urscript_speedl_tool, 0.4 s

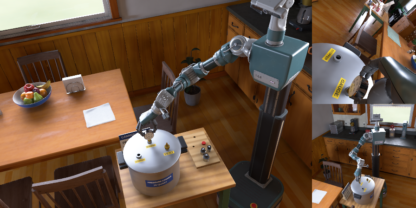R -135 1074 1079, -2 100 0, -98 -2 -17, 49, tips 13 16 124, 25 78 125, 8 81 126, -10 42 56, -22 42 51. Base. Camera 2089, -6 63 77, 100 9 0

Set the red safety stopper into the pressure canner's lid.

speedl(in_tool([-0.011, -0.088, -0.076, -0.56, 0.14, -0.03]), a=5)
rq_move(69)
set_thumb([0.005, -0.030, 0.000])
set_index([-0.002, 0.028, 0.000])
set_middle([-0.002, 0.027, -0.001])
set_ring([0.001, -0.004, 0.013])
set_little([-0.001, -0.003, 0.007])
set_base([0.000, 0.000, -0.003])
